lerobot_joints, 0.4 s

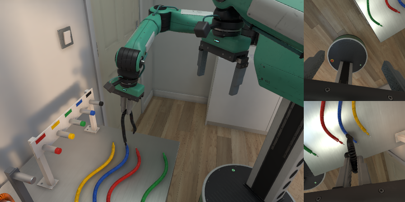R joints 95 42 -102 90 -94 82 12, 662 -267 213, 8 -9 -99, 59 -80 12, 12. L joints 102 17 -77 100 -76 104 -94, 501 -10 421, 0 0 -100, 0 -100 0, 110. Torso joints 696. Camera 880 325 663, -41 -73 -55, -88 48 1
{"right_j1.pos": 94.8, "right_j2.pos": 42.3, "right_j3.pos": -102.0, "right_j4.pos": 90.5, "right_j5.pos": -93.5, "right_j6.pos": 81.9, "right_j7.pos": 12.0, "right_grip.pos": 11, "left_j1.pos": 101.5, "left_j2.pos": 16.8, "left_j3.pos": -77.1, "left_j4.pos": 99.7, "left_j5.pos": -76.1, "left_j6.pos": 103.8, "left_j7.pos": -94.2, "left_grip.pos": 100, "t1.pos": 696.0}

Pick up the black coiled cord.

{"right_j1.pos": 95.4, "right_j2.pos": 48.4, "right_j3.pos": -101.9, "right_j4.pos": 87.9, "right_j5.pos": -95.4, "right_j6.pos": 81.2, "right_j7.pos": -2.5, "right_grip.pos": 0, "left_j1.pos": 101.5, "left_j2.pos": 16.8, "left_j3.pos": -77.1, "left_j4.pos": 99.7, "left_j5.pos": -76.1, "left_j6.pos": 103.8, "left_j7.pos": -94.2, "left_grip.pos": 100, "t1.pos": 696.0}
